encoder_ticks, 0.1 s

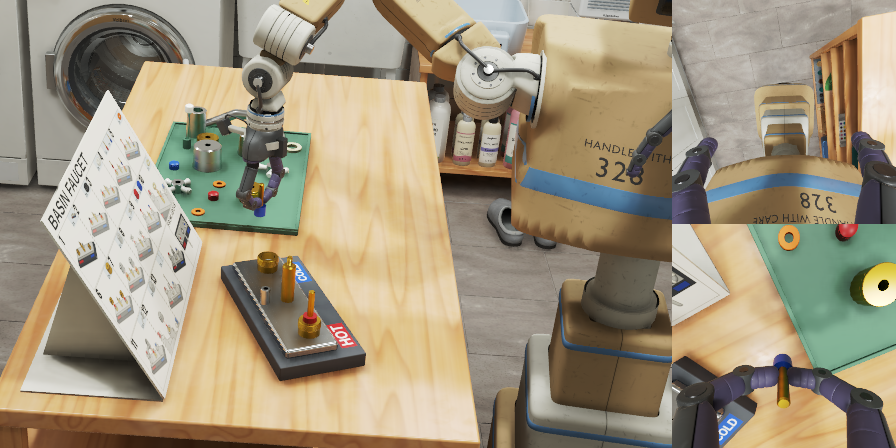R joints 44 136 -76 116 -55 19 -78, 48 -621 927, -1 -1 -100, -93 38 0, 4, tips 0 -12 129, 0 9 130. L joints 165 -12 -120 81 -41 77 -70, 284 -8 1186, 0 0 -100, 0 -100 0, 126, tips 0 75 146, 0 -74 147. Torso joints 468. Base. Camera 1666 -344 1810, -87 -8 -48, -13 99 8
2544,3598,1183,3365,1420,2265,1166,4,0,-12,129,0,9,130,3924,1907,685,2969,1580,2923,1255,126,0,75,146,0,-74,147,468,0,0,2048

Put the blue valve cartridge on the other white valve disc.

2495,3556,1308,3381,1379,2280,1258,0,0,-8,127,0,3,127,3923,1907,686,2969,1580,2923,1255,126,0,75,146,0,-74,147,468,0,0,2048
